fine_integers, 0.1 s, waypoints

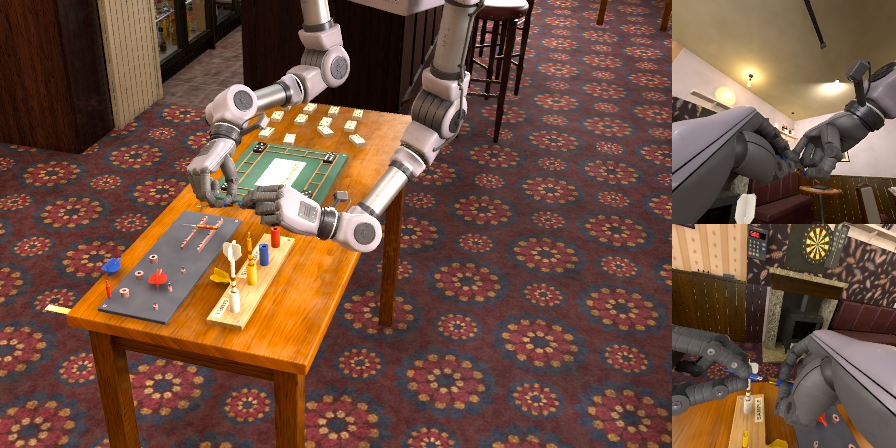R 430 -20 189, 15 46 -88, 98 2 18, 0, tips 15 37 108, 22 54 110, 5 44 69, -11 41 62, -27 38 56. L 403 31 210, 46 -86 -22, -54 -7 -84, 0, tips 16 -41 124, 21 -54 125, 5 -54 126, -12 -43 56, -28 -40 51. Base. Camera 1218 1005 940, -63 -58 -52, -69 73 2
43012,-1961,18912,-19485,-20868,-6659,0,1509,3716,10831,2152,5442,10979,500,4369,6940,-1147,4084,6166,-2719,3799,5599,40266,3079,21021,11856,-21198,19449,0,1565,-4058,12446,2102,-5372,12459,500,-5351,12616,-1177,-4292,5608,-2770,-3997,5095,0,0,0

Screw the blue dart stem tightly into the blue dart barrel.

43006,-1968,18918,-19486,-20869,-6658,0,1664,4200,10642,2153,4960,10698,500,4374,6862,-1159,4064,6111,-2740,3790,5602,40491,2512,20787,11829,-21518,19569,35,1496,-4820,12205,2100,-5152,12376,500,-4729,12282,-1167,-4295,5600,-2749,-4005,5088,-6,-19,-2
